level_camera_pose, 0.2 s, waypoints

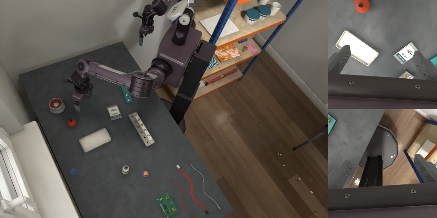R 99 1233 1184, 0 100 0, 40 0 92, 110. L -209 1245 687, 0 100 0, 40 0 91, 110. Base. Camera 1489, 16 87 47, 98 -18 0
R525808546500600500540500592110 L448811422500600500540500591110 B500500500

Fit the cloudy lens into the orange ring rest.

L448811422500600500540500592110 B498504454
